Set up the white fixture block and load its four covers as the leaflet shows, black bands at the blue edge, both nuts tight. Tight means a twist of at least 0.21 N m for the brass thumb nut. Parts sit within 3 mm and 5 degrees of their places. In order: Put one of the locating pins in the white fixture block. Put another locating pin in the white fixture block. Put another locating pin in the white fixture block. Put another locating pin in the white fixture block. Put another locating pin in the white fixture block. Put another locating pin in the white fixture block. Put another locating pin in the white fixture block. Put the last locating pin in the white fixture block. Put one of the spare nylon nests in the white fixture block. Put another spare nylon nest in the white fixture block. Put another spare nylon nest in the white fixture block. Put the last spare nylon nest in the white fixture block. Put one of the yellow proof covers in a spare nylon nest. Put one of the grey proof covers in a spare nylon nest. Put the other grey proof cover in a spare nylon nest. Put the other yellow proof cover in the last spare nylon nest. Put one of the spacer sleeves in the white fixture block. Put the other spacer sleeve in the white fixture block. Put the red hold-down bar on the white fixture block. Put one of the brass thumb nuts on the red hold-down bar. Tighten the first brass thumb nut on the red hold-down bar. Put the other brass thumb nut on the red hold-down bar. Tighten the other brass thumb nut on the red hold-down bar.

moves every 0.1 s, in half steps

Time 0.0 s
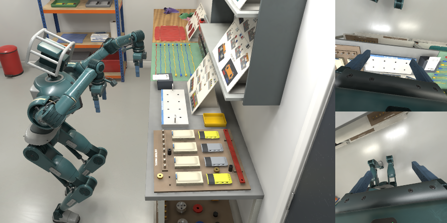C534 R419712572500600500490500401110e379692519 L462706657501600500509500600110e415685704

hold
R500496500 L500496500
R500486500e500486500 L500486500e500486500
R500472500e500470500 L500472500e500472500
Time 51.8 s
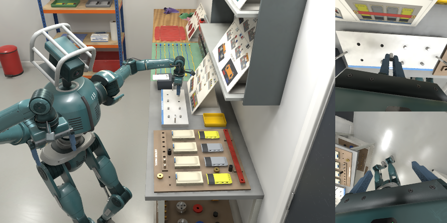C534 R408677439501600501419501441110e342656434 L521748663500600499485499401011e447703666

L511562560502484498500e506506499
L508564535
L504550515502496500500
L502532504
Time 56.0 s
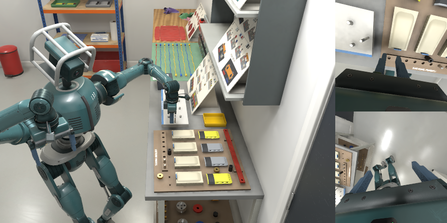C534 R408677439501600501419501441110e341656434 L509749591501600500498500400026e474696654

L481496389
L481496391498498500500
L482498393
L482498393498498500500
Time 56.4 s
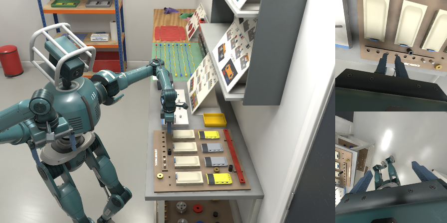C534 R408677439501600501419501441110e341656434 L505748565501600500500500400023e490690638

L482502393
L482510395500498500500e550480401
L484520399500498500504e542486402
L487530406e533494407
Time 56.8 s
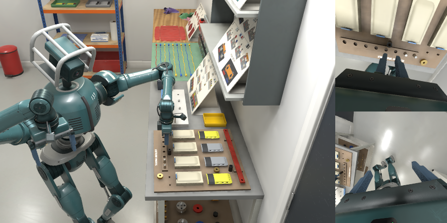C534 R408677439501600501419501441110e342656434 L502750543501600500501500400023e501687617

L487542422e523506420
L490552445498498500497
L496548469
L499536488
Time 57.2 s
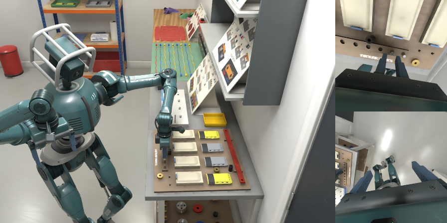C534 R408677439501600501419501441110e342656434 L500759531501600500502500400024e504689604

L500520496
L500508500
L500502500
hold
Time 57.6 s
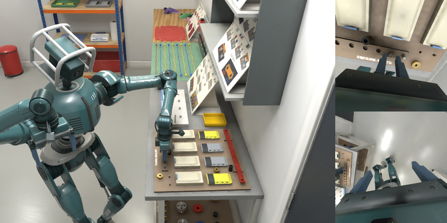C534 R408677439501600501419501441110e342656434 L500762530501600499502499400024e505690603

L500500500
L500506500
L500516500
L500524500
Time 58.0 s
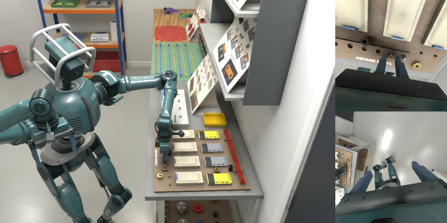C534 R408677439501600501419501441110e342656434 L500763530501600499502499400024e505691603

L500524500
L500518500
hold
hold
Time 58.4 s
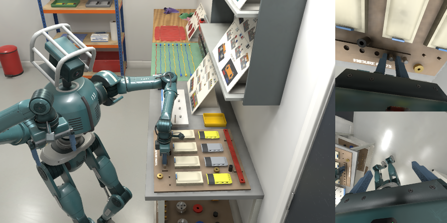C534 R408677439501600501419501441110e342656434 L500767530501600499502499400024e505693602

hold
L500500500500500500476
hold
hold
hold
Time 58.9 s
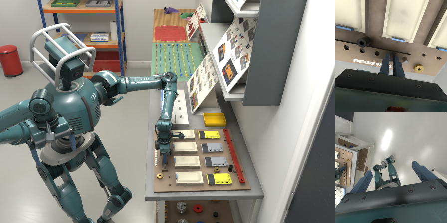C534 R408677439501600501419501441110e342656434 L500767530501600499502499400011e505693602

hold
hold
L500494500
L500480500
L500466514
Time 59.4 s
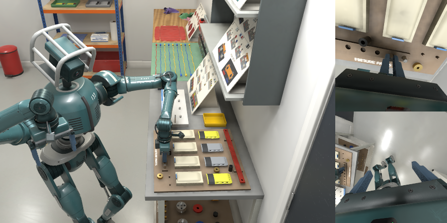C534 R408677439501600501419501441110e342656434 L500765530501600499502499400011e505692603

L502456536
L502456565
L503464591
L504476607
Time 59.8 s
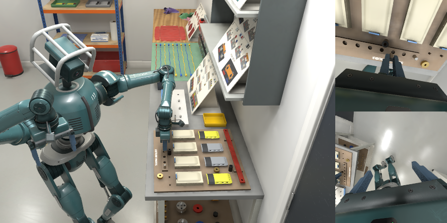C534 R408677439501600501419501441110e342656434 L500757542501600499502499400011e501690617

L503484613502500502500
L503490615
L505492615
L505494615
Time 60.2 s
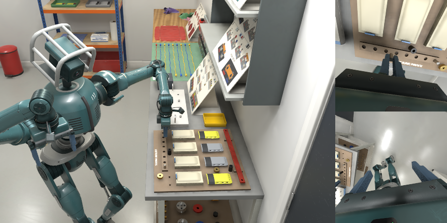C534 R408677439501600501419501441110e342656434 L501754566500600499502499400011e488693640

L505494613
L505496615
L505496615e397530572
L503496615e398532559
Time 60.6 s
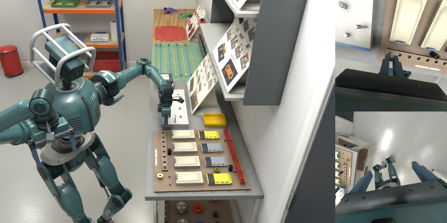C534 R408677439501600501419501441110e342656434 L501753590500600499502499400011e468698658

L503494613e400530549
L505496613e405526537
L505496613e412520528
L505494613e419514521
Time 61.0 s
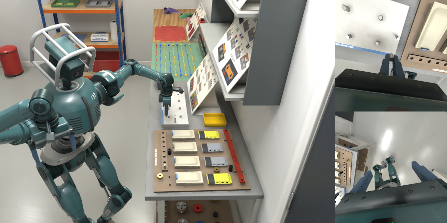C534 R408677439501600501419501441110e342656434 L502753614500600499502499400011e448703666

L505494615e428514514
L505494615e437512509
L505496613e447508506
L505496613e455502505
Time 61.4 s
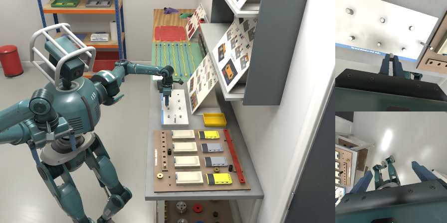C534 R408677439501600501419501441110e342656434 L502751641500600499502499400011e435706668

L505496615e470496502
L505496615e478498501
L505496613e488498501
L505498611e492494501
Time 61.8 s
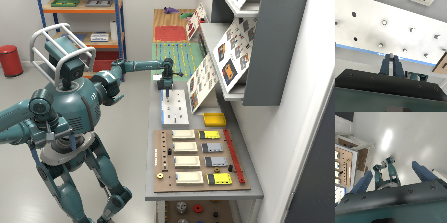C534 R408677439501600501419501441110e342656434 L503751662499600499502499400011e429706668

L505504609e504494500
L506510607e510492501
L506518603e516496500
L506530589e518504498
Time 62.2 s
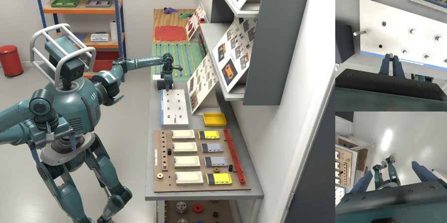C534 R408677439501600501419501441110e342656434 L503753687499600499502499400011e431704668

L504542567
L503544541
L504534519
L504520504
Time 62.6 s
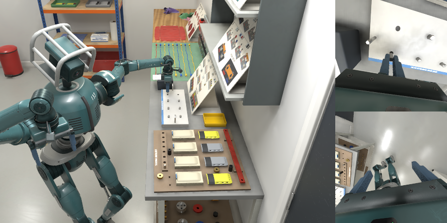C534 R408677439501600501419501441110e342656434 L504761694499600500502500400011e434706668

hold
hold
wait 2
L500508498
L500514498
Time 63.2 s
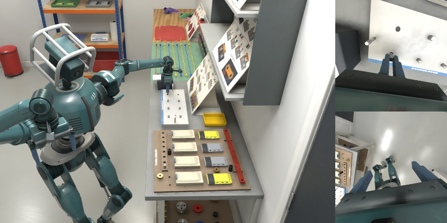C534 R408677439501600501419501441110e342656434 L504762694499600500502500400011e434706668

L500520498
L500520500
L500520500
L500516500
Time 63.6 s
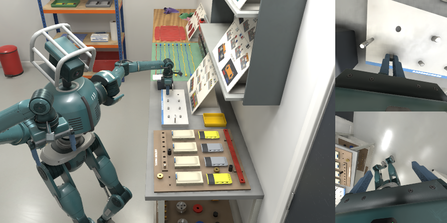C534 R408677439501600501419501441110e342656434 L504767694499600500502500400011e434707668

L500510500
hold
hold
L500504500500500500514
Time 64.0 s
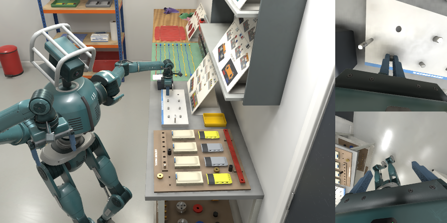C534 R408677439501600501419501441110e342656434 L504767694500600500502500400011e434707668

L500504500500500500511
hold
hold
L500498500
L500488500
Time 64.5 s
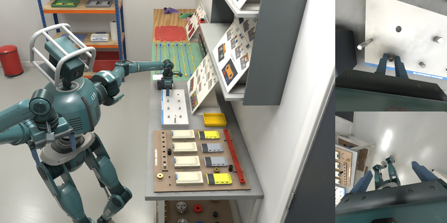C534 R408677439501600501419501441110e342656434 L504768694500600500502500400022e434707668

L500474498
L500462482e490494501
L499458460e484500500
L498464429
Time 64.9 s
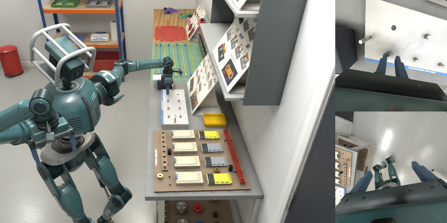C534 R408677439501600501419501441110e342656434 L504761690500600500502500400022e432706668

L497474407
L496484393
L495492389e492510499
L495498387
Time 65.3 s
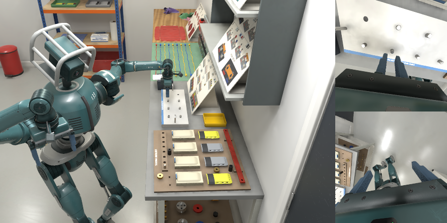C534 R408677439501600501419501441110e342656434 L503757669500600501502501400022e429706668

L497500387
L497500387e516500500
L497502387498502500504e524502499
L497502387e532504498
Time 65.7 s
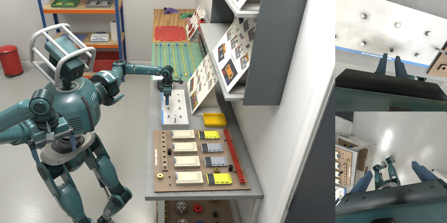C534 R408677439501600501419501441110e342656434 L503757646500600501502501400025e431707668

L497502387498500500497e541502497
L495502389e551496494
L497502389e561492491
L497500389e572488486
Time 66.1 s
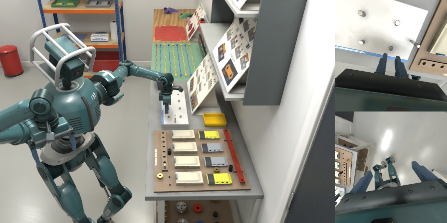C534 R408677439501600501419501441110e342656434 L502757623500600500502500400022e442706667

L497500389e581482481
L497502389e590478472
L495502387e597474463
L497502389e598470455
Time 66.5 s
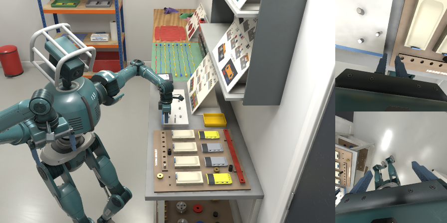C534 R408677439501600501419501441110e342656434 L502757599500600500502500400022e460701661

L497502389500500500504
L497500389
L495500389498500500497
L497502391
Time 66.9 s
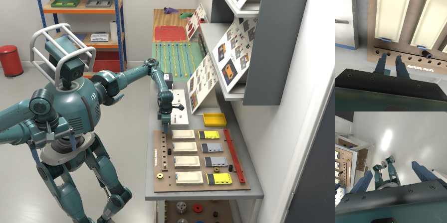C534 R408677439501600501419501441110e342656434 L501757579501600501501501400026e481694648

L497502389
L497500389e573470392
L497500389e561468390
L497502391
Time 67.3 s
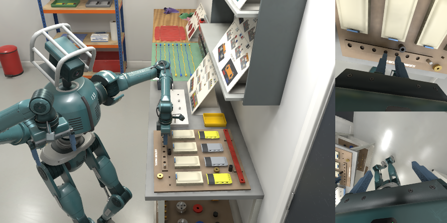C534 R408677439501600501419501441110e342656434 L501758553501600500502500400023e497688626

L496504393
L498506397
L498510401
L496512413
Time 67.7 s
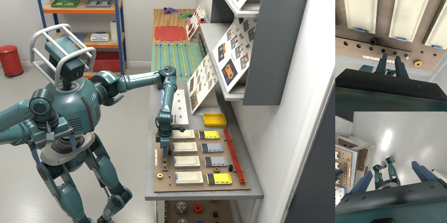C534 R408677439501600501419501441110e342656434 L501759531501600500502500400023e504686604

L498514429
L499516456500500500500
L501514476
L501510492
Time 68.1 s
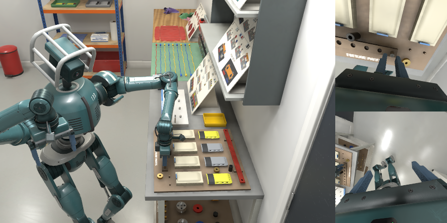C534 R408677439501600501419501441110e342657434 L500762521500600500502500400023e505688592

L500504498
hold
hold
L502510500
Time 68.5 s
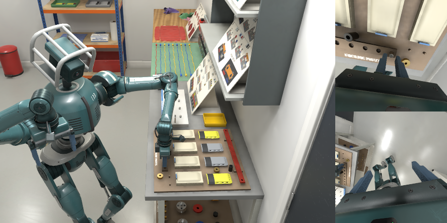C534 R408677439501600501419501441110e342657434 L500763520501600500502500400023e505688592

L502520500
L502524500
L500520500
L500512500
